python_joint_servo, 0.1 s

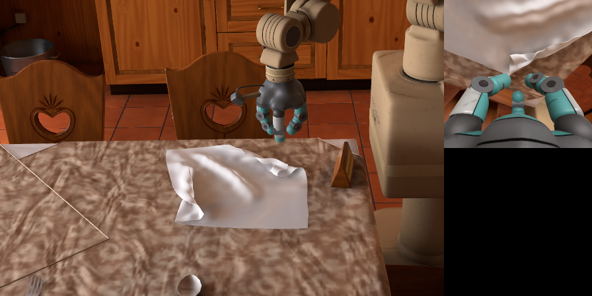R joints -47 36 127 0 90 141, 428 422 882, 0 0 -100, -8 -100 0, 27, tips 0 -24 120, 21 12 120, -21 12 119. Torso joints 12. Camera 424 1849 1603, 8 -88 -47, -100 -7 -5
arm.servo_j([-0.816, 0.624, 2.222, -0.004, 1.571, 2.469])
arm.gripper.move(0.027)
arm.move_thumb(0.000, -0.024, 0.120)
arm.move_index(0.021, 0.012, 0.120)
arm.move_middle(-0.021, 0.012, 0.119)
torso.move(0.012)

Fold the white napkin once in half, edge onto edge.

arm.servo_j([-0.816, 0.626, 2.223, -0.004, 1.572, 2.478])
arm.gripper.move(0.028)
arm.move_middle(-0.022, 0.012, 0.120)
